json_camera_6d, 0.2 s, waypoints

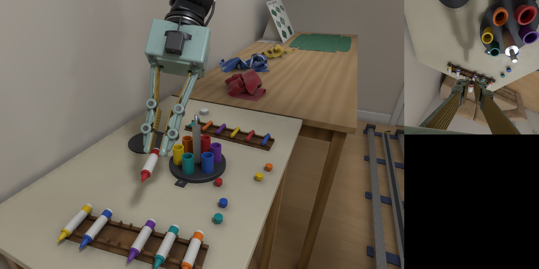R -86 18 519, -19 97 -17, 98 18 -6, 16. Camera 407, -2 -86 -50
{"arm": {"position": [-0.086, 0.018, 0.519], "rotation": [0.029, 0.182, 0.983, 0.981, 0.185, -0.063], "gripper": 0.016}}

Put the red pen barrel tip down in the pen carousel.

{"arm": {"position": [-0.074, -0.009, 0.525], "rotation": [-0.221, 0.055, 0.974, 0.955, 0.213, 0.205], "gripper": 0.008}}
